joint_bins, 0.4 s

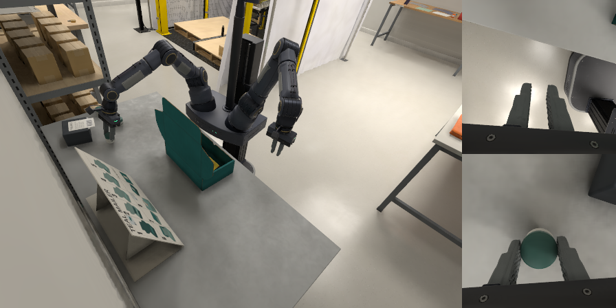R joints -24 55 -46 68 21 52 -13, 649 -229 57, 25 -1 -97, -4 -100 0, 41. L joints -4 -2 -42 96 -17 73 -35, 296 493 181, 0 0 -100, 1 -100 0, 18. Torso joints 426. Base. Camera 1066 757 885, -61 -39 -69, -61 78 10

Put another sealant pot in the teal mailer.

102 104 115 150 117 135 142 89 128 128 128 128 128 128 128 41 128 128 128 128
